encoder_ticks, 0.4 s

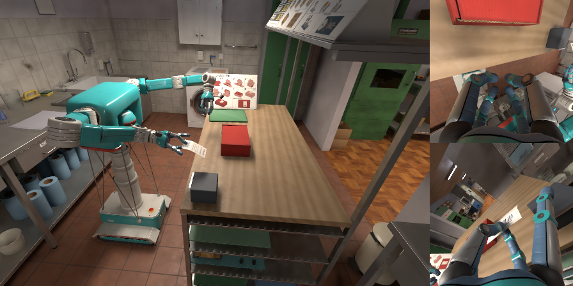R joints 99 88 -106 135 0 -60 -68, 543 -323 189, 99 1 -17, -17 0 -99, 0, tips 0 -2 123, 82 0 120, 0 5 122, -77 0 121. L joints 91 39 -58 59 -69 83 -5, 592 89 172, 0 -56 -83, 71 -58 40, 20, tips 0 16 123, 16 0 123, 0 -17 123, -16 0 123. Torso joints 374. Base. Camera 740 -1115 688, -6 85 -52, 100 9 3
3174,3053,843,3582,2047,1361,1280,0,0,-2,123,82,0,120,0,5,122,-77,0,121,3079,2487,1387,2716,1267,2990,1995,20,0,16,123,16,0,123,0,-17,123,-16,0,123,374,0,0,2048

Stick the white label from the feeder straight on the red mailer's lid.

3223,2826,881,3593,2183,1143,1293,0,0,19,106,85,0,117,0,-23,99,-77,0,121,3079,2487,1387,2715,1267,2991,1995,19,0,16,123,17,0,123,0,-16,123,-17,0,123,374,0,0,2048
